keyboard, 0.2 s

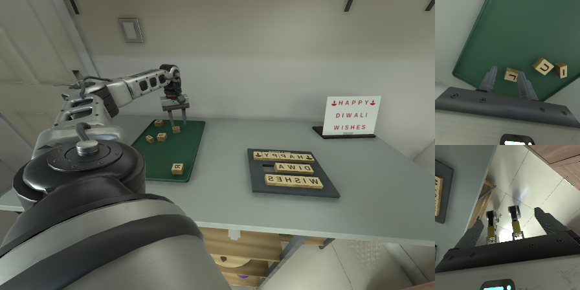R 344 206 36, 0 100 0, 61 0 -79, 110. L -180 326 601, 0 100 -1, -94 0 -35, 44. Base. Head 52 37. Camera 390, 0 61 80, 100 0 0

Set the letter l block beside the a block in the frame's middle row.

L> a18 f5 w11 e3
